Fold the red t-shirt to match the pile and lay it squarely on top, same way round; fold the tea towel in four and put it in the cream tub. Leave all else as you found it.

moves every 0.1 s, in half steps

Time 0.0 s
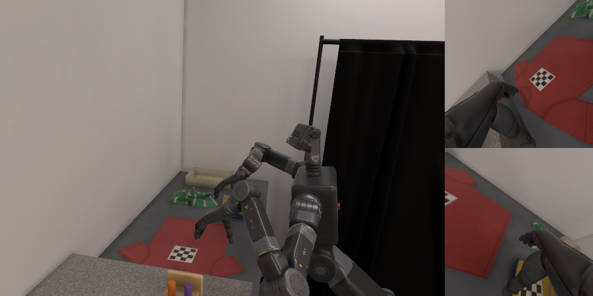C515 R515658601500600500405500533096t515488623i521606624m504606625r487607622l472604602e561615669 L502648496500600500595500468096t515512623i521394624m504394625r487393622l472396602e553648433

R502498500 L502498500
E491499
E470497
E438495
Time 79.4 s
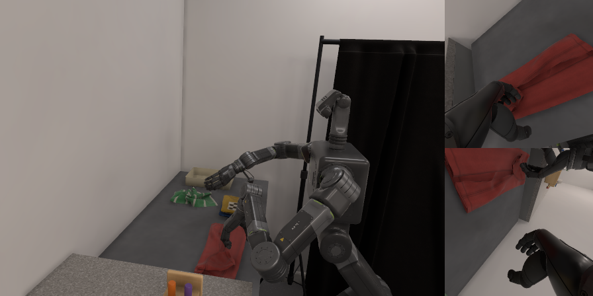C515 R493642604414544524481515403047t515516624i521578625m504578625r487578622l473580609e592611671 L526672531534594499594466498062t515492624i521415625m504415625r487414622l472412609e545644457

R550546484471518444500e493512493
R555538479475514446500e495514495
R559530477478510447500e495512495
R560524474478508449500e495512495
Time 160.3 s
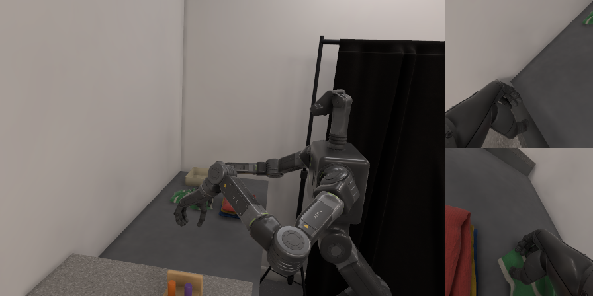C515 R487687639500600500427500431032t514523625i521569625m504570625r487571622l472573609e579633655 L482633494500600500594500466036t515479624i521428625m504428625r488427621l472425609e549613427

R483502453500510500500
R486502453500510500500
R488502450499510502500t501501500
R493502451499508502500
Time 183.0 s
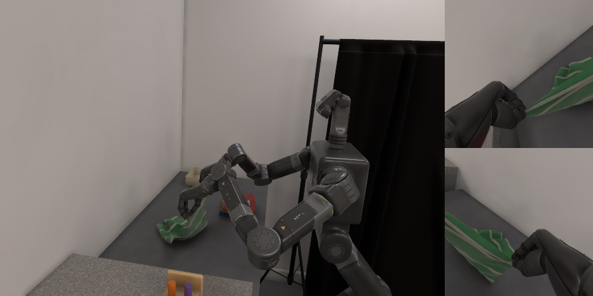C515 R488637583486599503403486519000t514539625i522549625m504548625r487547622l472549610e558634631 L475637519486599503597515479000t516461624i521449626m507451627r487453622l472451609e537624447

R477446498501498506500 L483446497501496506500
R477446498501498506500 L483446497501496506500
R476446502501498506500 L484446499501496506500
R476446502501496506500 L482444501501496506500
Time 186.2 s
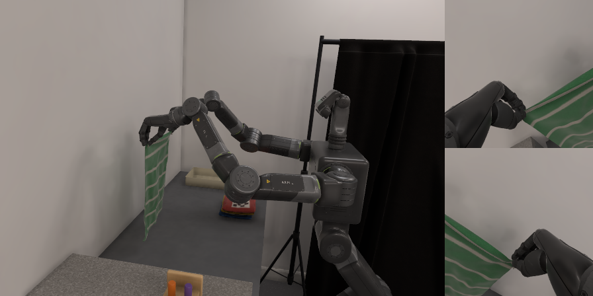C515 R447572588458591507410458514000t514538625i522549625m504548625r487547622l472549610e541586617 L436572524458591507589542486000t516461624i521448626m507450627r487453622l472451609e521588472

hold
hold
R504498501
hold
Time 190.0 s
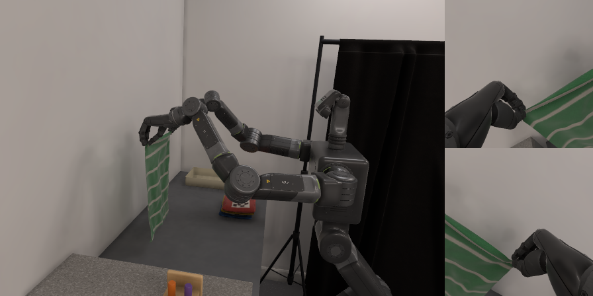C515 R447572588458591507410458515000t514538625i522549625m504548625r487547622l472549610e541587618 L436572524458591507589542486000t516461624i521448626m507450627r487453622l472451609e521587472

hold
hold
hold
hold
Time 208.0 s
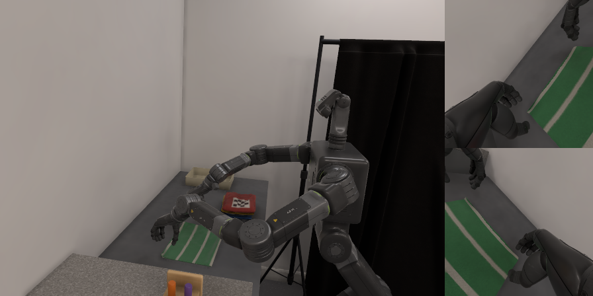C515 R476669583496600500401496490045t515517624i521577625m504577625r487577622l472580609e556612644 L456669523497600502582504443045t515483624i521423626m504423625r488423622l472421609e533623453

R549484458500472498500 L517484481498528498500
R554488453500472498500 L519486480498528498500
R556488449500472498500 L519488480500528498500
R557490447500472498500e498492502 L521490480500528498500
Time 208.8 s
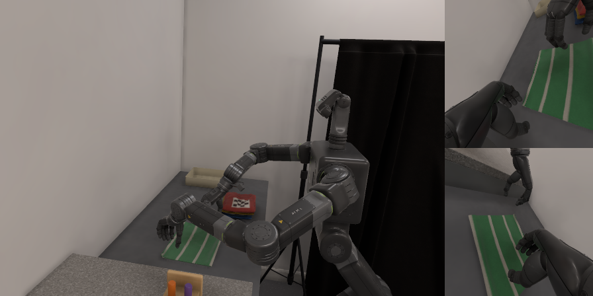C515 R498665562498600500413499452045t515517624i521577625m504577625r487577622l472580609e556610645 L463666515499600501553501415045t515483624i521423626m504423625r488423622l472421609e536621446

R539498446500472498500 L515494491498526500500
R533496447500474498500 L513496493500524500500
R528496446500474498500 L511498494500522498500
R527498446500474498500 L511498496500520498500e494494503
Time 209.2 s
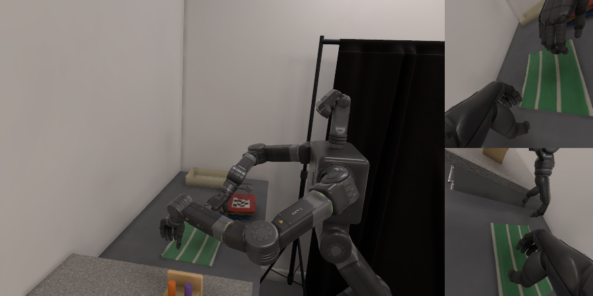C515 R504665552500600500422500437045t515517624i521577625m504577625r487577622l472580609e553610641 L465666514500600500539501408045t515483624i521423626m504423625r488423622l472421609e536621446

R522500445500474500500 L512498498500520500500
R522500443500474500500e477494464 L512498498500518500500
R521498437500476500500 L510498498500518500500
R520500435500476500500 L510500498500520500500
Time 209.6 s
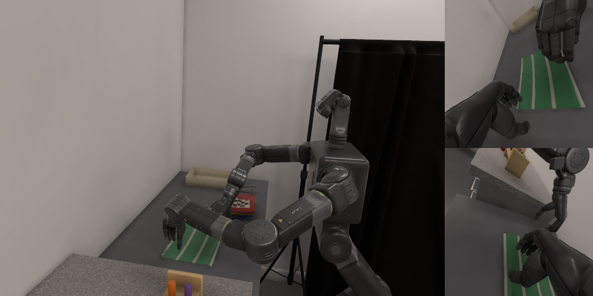C515 R509665538500600500436500423045t515517624i521577625m504577625r487577622l472580609e548609634 L467666513500600501525501403045t515483624i521423626m504423625r488423622l472421609e535620447

R518502434498474500500 L510502498500520500500
R516502434498474500500 L510502498500518500500
R516502432500476500500 L510502498500518500500
R515502428500476500500 L508504499498518500500
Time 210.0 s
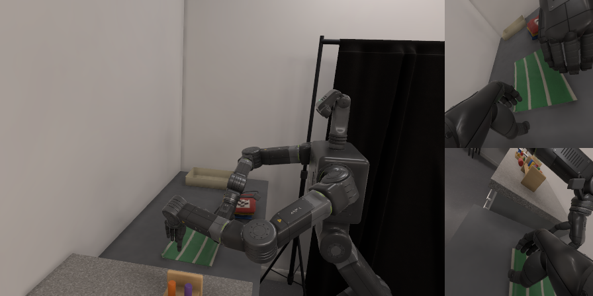C515 R512666524501600500452501412045t515517624i521577625m504577625r487577622l472580609e544610623 L469667512500600501511501401045t515483624i521423626m504423625r488423622l472421609e535620448

R512504424500474502500e480500435 L508504500498520500500
R509506427498474502500e482500434 L508504500500518500500
R506506436498478500500 L506506499500516500500
R506504444498482500500 L506504499500514500500
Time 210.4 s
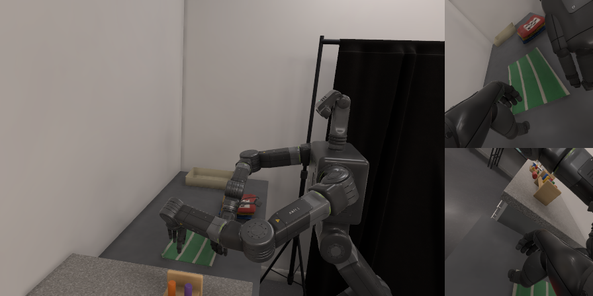C515 R514668509500600500468500405045t515517624i521577625m504577625r487577622l472580609e541611609 L470668512500600500499500400045t515483624i521423626m504423625r488423622l472421609e533621450

R504502458500486500500 L504502501500510500500
R503502471500490500500e502518467 L505502503500508500500
R503500485
hold
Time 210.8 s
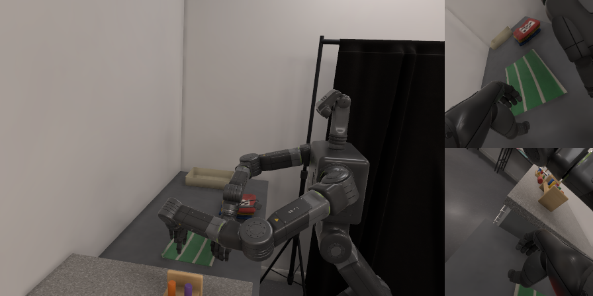C515 R514669503501600500473500404045t515517624i521577625m504577625r487577622l472580609e541613602 L470669512500600501494501400045t515483624i521423626m504423625r488423622l472421609e533621452

hold
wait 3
R500498502
R501498504
hold
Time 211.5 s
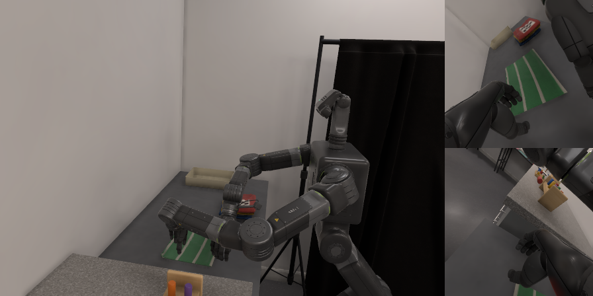C515 R514669504500600500473500404045t515517624i521577625m504577625r487577622l472580609e541613602 L470669512500600501494501400045t515483624i521423626m504423625r488423622l472421609e533621452

hold
hold
B504498500
B514491500
B528483500
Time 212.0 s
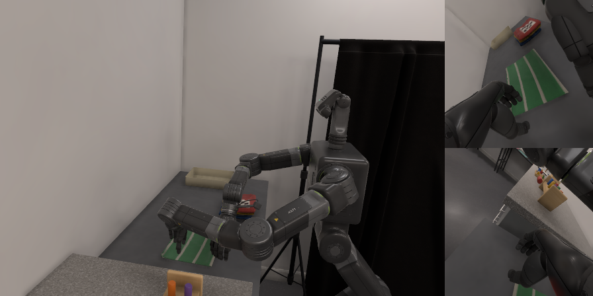C515 R513669505500600500473500404045t515517624i521577625m504577625r487577622l472580609e539613604 L469669513500600501494501400045t515483624i521423626m504423625r488423622l472421609e531621453

B538476500
B540475500
B535478500
B522487500
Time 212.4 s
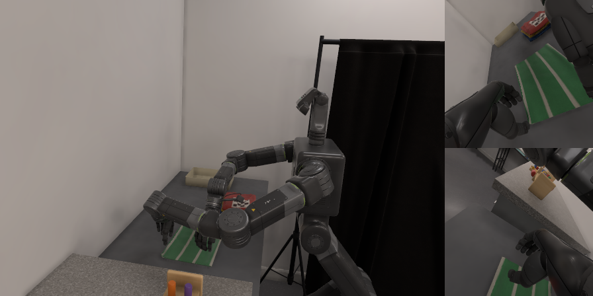C515 R499669518501600500473500404045t515517624i521577625m504577625r487577622l472580609e524613617 L455669526500600500494500400045t515483624i521423626m504423625r488423622l472421609e516621466

hold
hold
L509494492500500502500
hold
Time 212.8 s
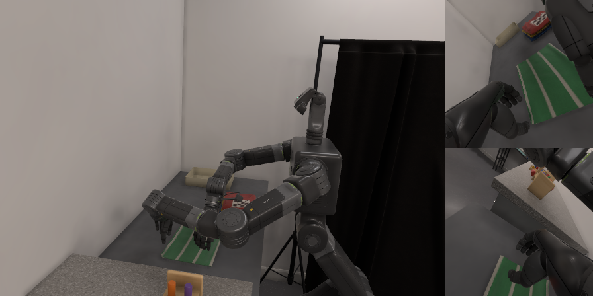C515 R498668518500600500474500404045t515517624i521577625m504577625r487577622l472580609e523613618 L454668526500600501494501400045t515483624i521423626m504423625r488423622l472421609e516621466

hold
hold
hold
hold
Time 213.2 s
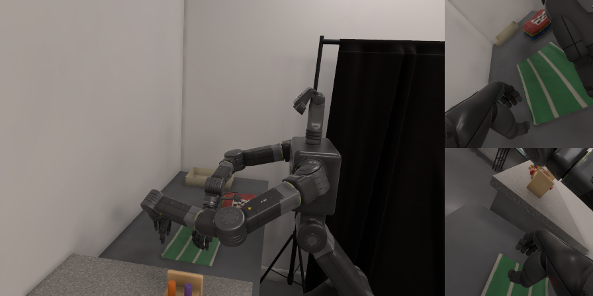C515 R496669520501600500473500404045t515517624i521577625m504577625r487577622l472580609e523613618 L452669528500600500494500400045t515483624i521423626m504423625r488423622l472421609e515621467

hold
hold
R502504502 L503504504
R500510502 L503510506500502500500
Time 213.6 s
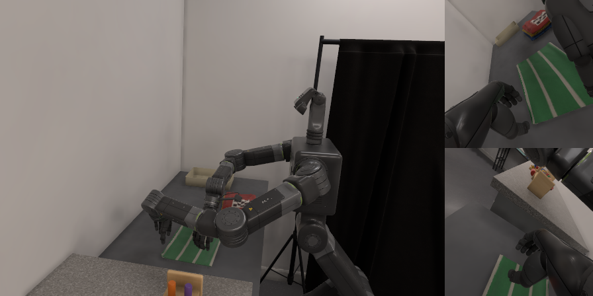C515 R496669519500600500473500404045t515517624i521577625m504577625r487577622l472580609e523613618 L453669528500600500494500400045t515483624i521423626m504423625r488423622l472421609e515621467

R502518500 L507516503502504500500
R504522497500498500500 L507520503502504500500
R506526497502498500500 L509524502502504500500
R504526499e508528490 L507524505502504500500
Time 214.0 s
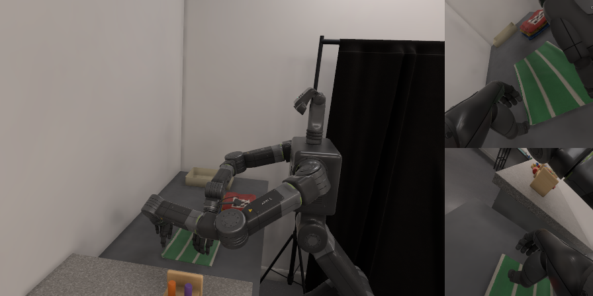C515 R497674518501600501474501403045t515517624i521577625m504577625r487577622l472580609e523616616 L454674528500600502491502400045t515483624i521423626m504423625r488423622l472421609e516623468

R502526502e511532492 L505524503502504500500
R502526502e511530494 L505524503502504500500
R502524500500498502500e507520493 L505526503500504500500
R502524500 L504526501500504500500
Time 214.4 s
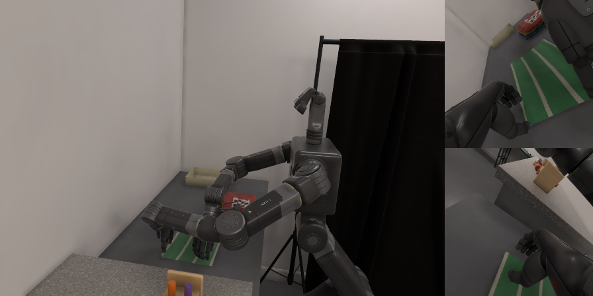C515 R497680518500600501475501403045t515517624i521577625m504577625r487577622l472580609e525622615 L454680528501600503488503401045t515483624i521423626m504423625r488423622l472421609e516626470

R502526502 L504524501
R502524502 L502524502
R504522501500500500500 L502522502
R502518502 L502518502500500502500
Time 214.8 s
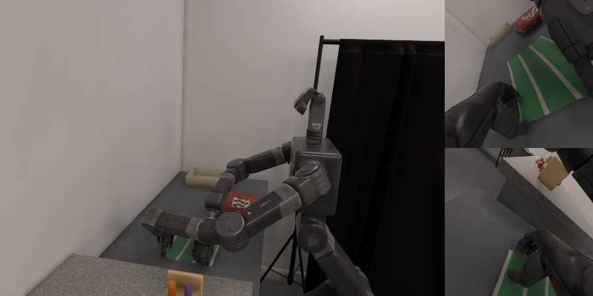C515 R497685518500600501475501403045t515517624i521577625m504577625r487577622l472580609e527625614 L454685528501600503487503401045t515483624i521423626m504423625r488423622l472421609e516628472

R502514502 L502512502
R502508502 L502508502
R502504502
hold
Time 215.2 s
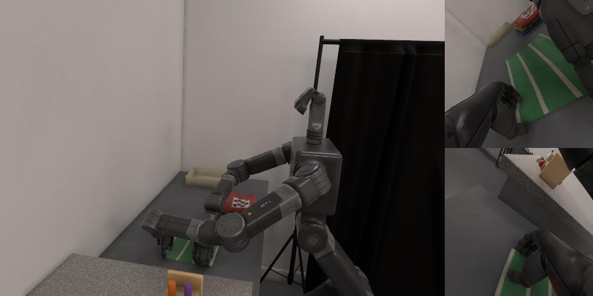C515 R497687518500600501475501403045t515516624i521577625m504577625r487577622l472580609e527626614 L454687529500600503487503401045t515483624i521423626m504423625r488423622l472421609e516629472

hold
R503502504t500506500i500496500m500495500r500495500l500495500 L503502504t500494500i500506500m500505500r500505500l500506500
R503502506 L503502506
R501502508i500496500m500495500r500495500l500495500 L503502507i500506500r500505500l500506500
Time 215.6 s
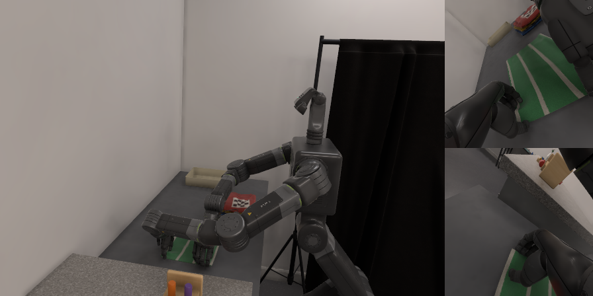C515 R497687519500600502475502403039t515519624i521573625m504573625r487573622l472575609e527626614 L454687529500600503487503401038t515480625i521427626m504427625r488427622l472426609e516629472

R502502510t501505500i500496500m500495500r500495500l500495500 Lt500495500i500507500m500504501r500505500l500505500
R504502509i500496500m500495500r500495500l500495500 L503504506t500495500i500507500m500504501r500505500l500505500
R503502507t500504500i500496500m500495500r500495500l500495500 L503504507t500495500i500507500m500505500r500505500l500505500
R503502507t500504500i500496500m500495500r500495500l500495500 L503504507t500495500i500507500m500506500r500505500l500505500
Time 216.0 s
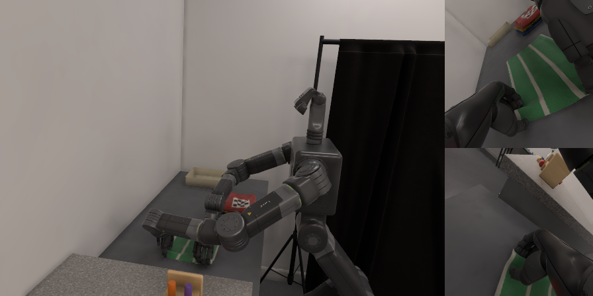C515 R497687520500600502475502403029t515523624i521568625m504567625r487567622l472569609e527626615 L454687530500600503487503401028t515477625i521434626m504433625r488433622l472432609e516629473

R501502508t500504500i500496500m500495500r500495500l500495500 L503504506t500494500i500508500m500505500r500505500l501505500
R502502510t500505500i500496500m500495500r500495500l500495500 L505504505t500494499i500508499m500505500r500505500l501505500
R502502510t500505500i500496500m500495500r500495500l500494500 L505504503t500494500i500508499m500505500r500505500l500505500
R502502510t500505500i500496500m500495500r500495500l501494500 L505504503t500495500i500508499m500505500r500505500l500505500
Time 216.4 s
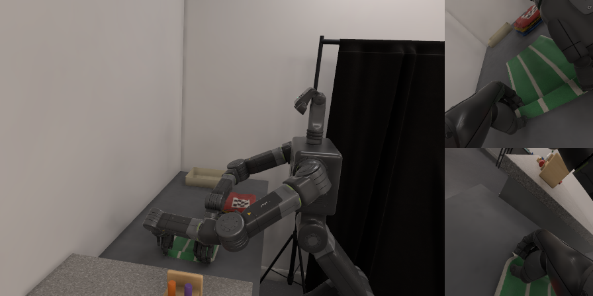C515 R497687521500600501475501403019t515528624i521564625m504561625r487561622l472562609e527626616 L455687532500600504487504401014t515471625i521443626m504440625r488439622l472438609e516629473

R503502507t500505500i500496500m500495500r500494500l501494500 L503504504t500495500m500505500r500505500l500505500
R503504507t499505500i500496500m500495500r500494500l500494500 L503504506t500493499i499506499m500505500r500505500l500505500
R503504507t499505500i500496500m500495500r500494500l500495500 L503504506t500493499i499506499m500505500r500505500l500505500
R502504510t500505500i500496500m500494500r500494500l500495500 L503504506t500493499m500504500r500505500l500505500
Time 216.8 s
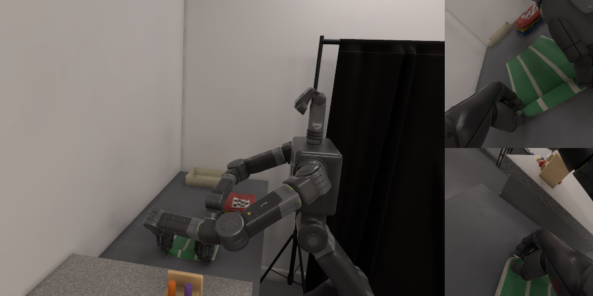C515 R498687522500600501475501403010t515532625i521559625m504556626r487554622l472556609e527626618 L455687532500600503487503401006t515468625i521448626m504446625r488445622l472444609e516629474

R502504510t500506500i500496500m500494500r500494500l500494500 L503504506t500493499i500505499m500504500r500505500l500505500
Rt500506499i500495500m500494499r500494500l500494500 Lt500497499i500505499m500504500r500505500l500505500
Rt499505500i500495500m501492499 Lm500505500r500505500l500504500
Rt499502499i500494499 Lm500505500
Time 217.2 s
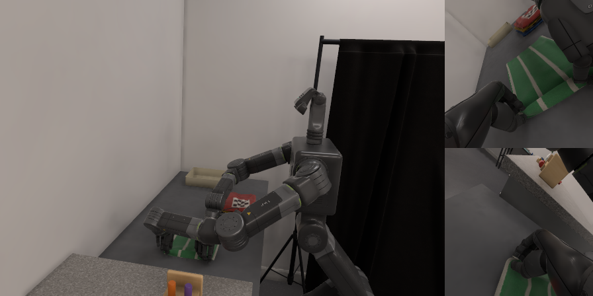C515 R497687522500600501475501403004t516534626i521556626m504552627r487547622l472549609e527626618 L455687533500600504487504401002t515468625i521451625m504450625r488452622l472450609e516629474

Ri500493499m501497498 Lt501489497m500501499
Ri500493499m500498498 Lt502475492i499510496m500503498
Ri500493498 Lt504463484i498517492m501507496
Rt500510497i500495498m500496498 Lt505461481i497519490m501509495
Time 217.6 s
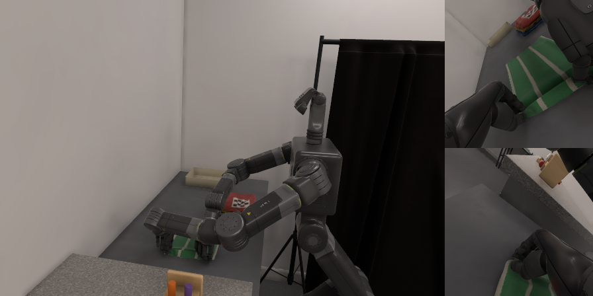C515 R497687522500600501475501403003t516533625i521551626m504551626r487547622l472549609e527626618 L455687533500600503487503401000t515466625i521451625m504451625r488453622l472451609e516629474

Rt501524492i499489495m501492496 Lt505461481i497520490
Rt503536484i498483492m501488494 Lm500509495
Rt504538481i497481490m501488493
Lt504461480m501510495
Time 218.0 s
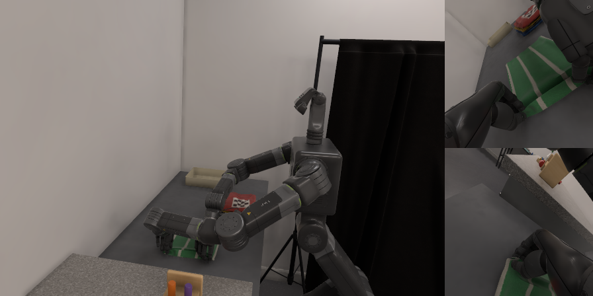C515 R498687523500600501475501403000t516536624i522552626m502550626r487547622l472549609e527626618 L455687533500600503487503401000t515465625i521450625m502451625r488453622l472451609e516629474

Rt504537481i498479490m503488494 Li497522489
hold
hold
R503498504m503488494 L502498502
R503492506 L503492504
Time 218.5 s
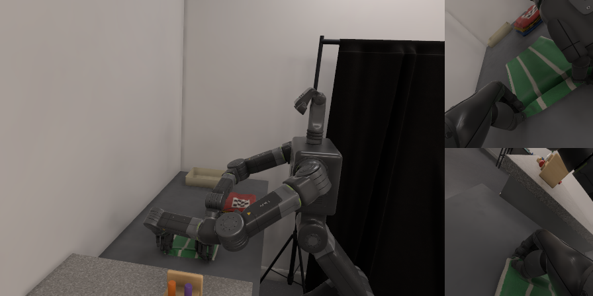C515 R498687523500600501475501403000t516537624i521552626m504551626r487547622l472549609e527626618 L455687533500600503487503401000t515465625i521450625m502451625r488453622l472451609e516629474

R504480509498500500500t504537481m502487493 L503480507498500500500
R504470511496500501500 L506468511496500501500
R507464513496500501500 L507462515496500501500
R507464515496500501500 L507464515496500501500
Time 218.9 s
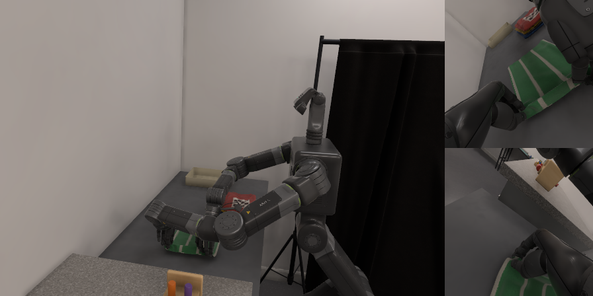C515 R498681525500600499475499403000t517537624i521552626m508551626r487547622l472549609e527624622 L455681535500600501487501401000t515465625i521450625m502451625r488453622l472451609e515627473

R507466515496500501500 L507468517496500501500
R506470519496502501500 L506468519496500501500e490482502
R506470521496500501500 L506470521496500501500
R507470525496500501500 L506468523496500501500
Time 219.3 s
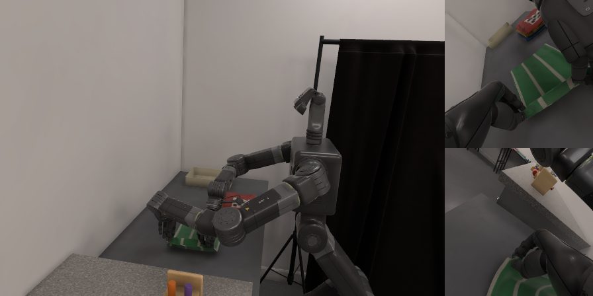C515 R499675528499600496475496403000t517537624i521552626m508551627r487547622l472549609e527622628 L456675539500600498487498401000t515465625i521450625m502451625r488453622l472451609e514624473

R509470525e502482530 L509470527
R509472529498500500500 L509470529496500501500
R509474529496500501500 L507474527
R509478529496500501500 L507478527496500501500
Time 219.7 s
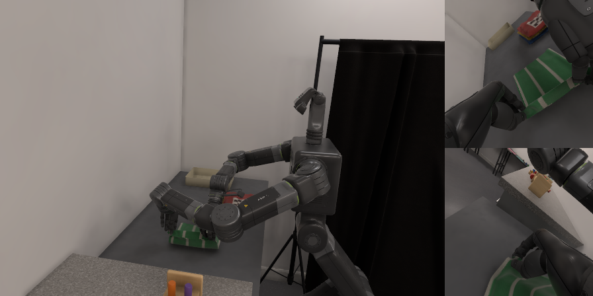C515 R500670534499600494475494403000t517537624i521552626m508551627r487547622l472549609e528619634 L457670544499600496487496401000t515464625i521450625m502451625r488453622l472451609e512622475

R507480529496500501500 L509480529496500501500
R508480531496500501500 L510480531496500501500
R510482533496500501500 L510482531496500501500
R510484533496500501500 L510482533
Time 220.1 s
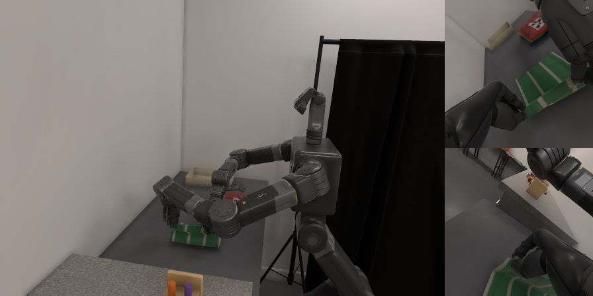C515 R501666540498600491475491404000t517537624i521553626m508551627r487547622l472549609e530619642 L459667550499600493487493401000t515464625i521450625m502451625r488453622l472451609e510620478

R510486533494500501500 L510484533496500501500
R511486535 L510486533
R510488533496500501500 L510488533496500501500
R507490529496500503500 L509490529
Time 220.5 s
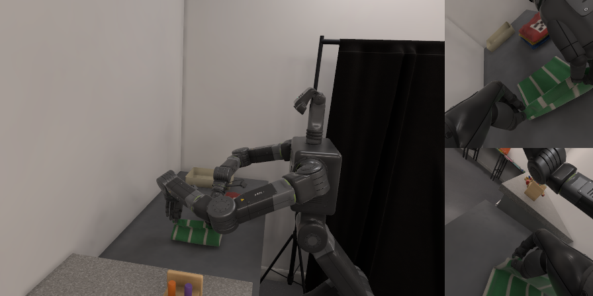C515 R503664547497599488475487404000t517537624i521553626m508551627r487547622l472549609e533618649 L460664557499600490487490401000t515464625i521450625m502451625r488453622l472451609e508619483

R506494523 L506492521498500500500
R505496517498500500500 L505494515
R506496509 L504496509
R503498506
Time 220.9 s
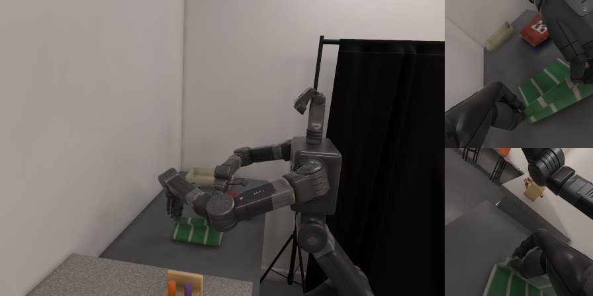C515 R503663550497599486475486404000t517537624i521553626m508551627r487547622l472549609e536618653 L461663560499599490487490401000t515464625i521450625m502451625r488453622l472451609e508619485

hold
hold
hold
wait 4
R503498507 L503498507498500500500
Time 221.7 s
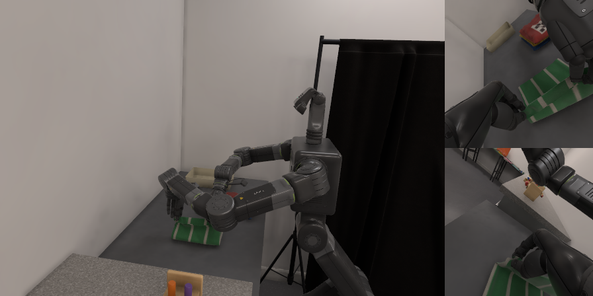C515 R503663550497599487475486404000t517537624i521553626m508551627r487547622l472549609e536618653 L461663560499599490487490401000t515464625i521450625m502451625r488453622l472451609e508619485

R505500517498500502500 L505500517
R508504529496500503500e520498529 L509504529498502500500
R511508537494500501500 L511506535498500500500
R511510539 L511508537496500501500
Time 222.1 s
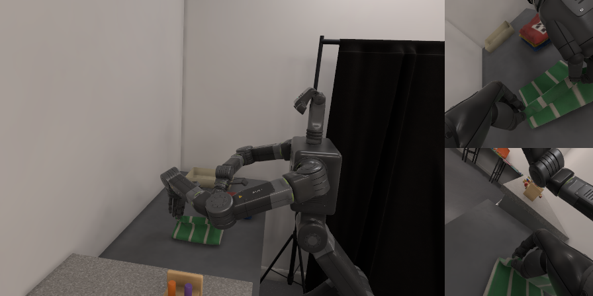C515 R504664555496599484475484404000t517537624i521553626m508551627r487547622l472549609e539618658 L462665565499599488487488402000t515464625i521450625m502451625r488453622l472451609e507619489

R511512537496500501500 L511510537
R509512535496500501500 L511512535496500503500
R509514535496500501500 L510514533e497498525
R510516533496500501500 L508516531498500500500
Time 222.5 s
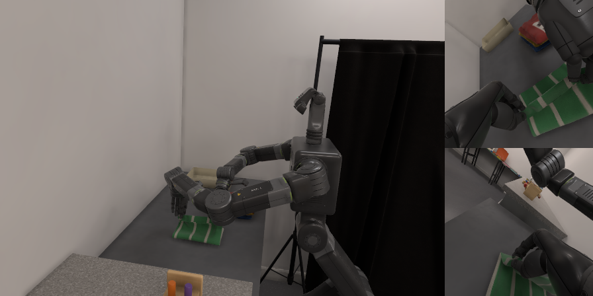C515 R506668564495598481475480405000t517537624i521553626m508551627r487547622l472549609e545620665 L464668573498599486487486402000t515464625i521450625m502451625r488453622l472451609e506619495

R510518533 L508516531498500500500
R510520531498500500500 L510520531496500501500
R510524531498500500500 L509524529
R509526527496500501500 L509526527498500500500
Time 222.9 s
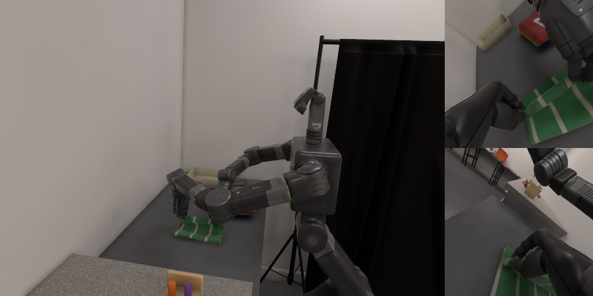C515 R507673570495598479475478406000t517537624i521553626m508551627r487547622l472549609e551621670 L465673579498599484487483402000t515464625i521450625m502451625r488453622l472451609e506620502

R507526525 L509526525498500500500
R508528523496500501500 L508526521496500501500
R508528519496500503500 L508528519496500503500
R505528517 L507528515496500503500
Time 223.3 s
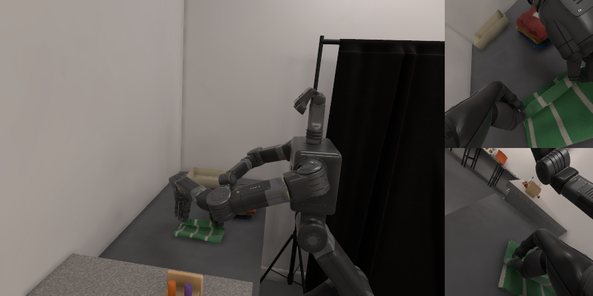C515 R509679575494597476476476406000t517537624i521553626m508551627r487547622l472549609e557624673 L466679584498598481487481403000t515464625i521450625m502451625r488453622l472451609e507622508

R505524513498500500500 L506524511496500501500
R503520507498500500500 L505516507
R503514504498500500500 L503512504
R502506502 L502506500
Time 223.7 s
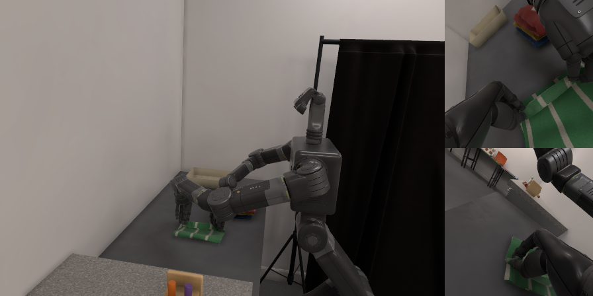C515 R509683577494597475476474406000t517537624i521553626m508551627r487547622l472549609e559626674 L467683586498598479487479403000t515464625i521450625m502451625r488453622l472451609e508623511

hold
hold
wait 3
R501498494e494494499
L501496496
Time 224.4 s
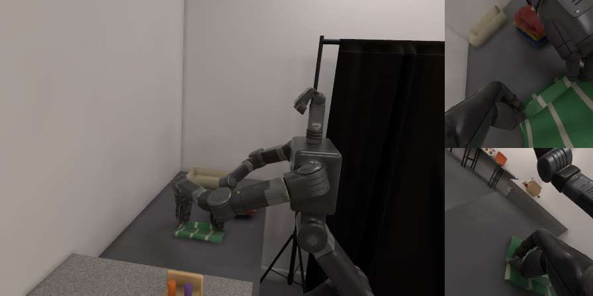C515 R509683577494597475476474406000t517537624i521553626m508551627r487547622l472549609e559626674 L467683586498598480487479403000t515464625i521450625m502451625r488453622l472451609e508624511

hold
hold
hold
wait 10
R501490494 L501490494
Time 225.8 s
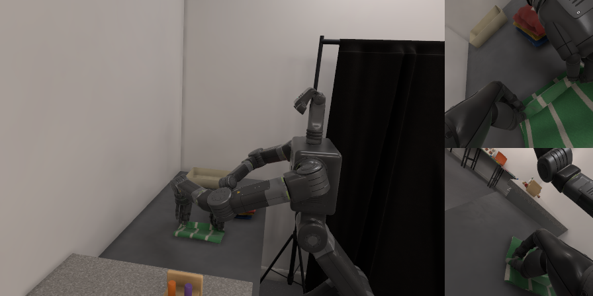C515 R509683577494597475476474406000t517537624i521553626m508551627r487547622l472549609e558625674 L467683585498598480487479403000t515464625i521450625m502451625r488453622l472451609e508624511

R500482488 L498482488
R496474480502500500500 L494472479502500502500
R495470474504500499500 L495468472504500499500
R494466471504500499500 L494468469504500499500
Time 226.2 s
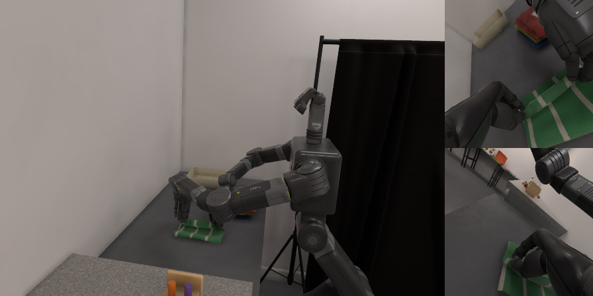C515 R508678573494597476476476406000t517537624i521553626m508551627r487547622l472549609e555624672 L466677581498598481487481403000t515464625i521450625m502451625r488453622l472451609e507622506

R494468471504500499500 L494470469504500499500
R493470471504500499500 L492470469504500499500
R494472469504500499500 L492472469504500499500
R494474467504500499500 L493476465504500499500
